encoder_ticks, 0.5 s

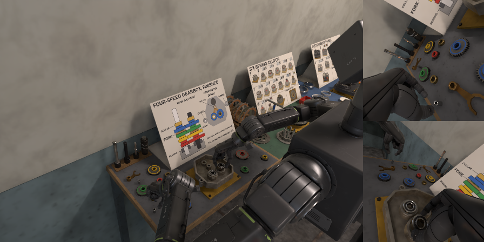R joints 55 43 -82 117 47 -49 43, 425 -23 74, -15 19 -97, 77 64 0, 16, tips 13 19 104, 13 58 105, 6 38 53, -8 35 47, -18 35 43. L joints 11 59 -35 126 19 -70 39, 441 279 60, 4 24 -97, -98 17 0, 9, tips 12 -24 105, 13 -54 105, 5 -37 62, -8 -34 56, -18 -33 50. Torso joints 810. Base. Camera -58 611 825, 62 -54 -57, -64 -77 3
2676,2536,1111,3375,2582,1490,2541,16,13,19,104,13,58,105,6,38,53,-8,35,47,-18,35,43,2171,2724,1648,3479,2268,1252,2490,9,12,-24,105,13,-54,105,5,-37,62,-8,-34,56,-18,-33,50,810,0,0,2048

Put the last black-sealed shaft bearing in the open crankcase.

2670,2535,1109,3366,2578,1500,2535,1,14,34,100,15,44,101,6,38,53,-8,36,47,-18,34,43,2163,2707,1635,3436,2249,1291,2479,8,12,-24,104,13,-55,105,5,-37,62,-8,-34,56,-18,-32,50,810,0,0,2048
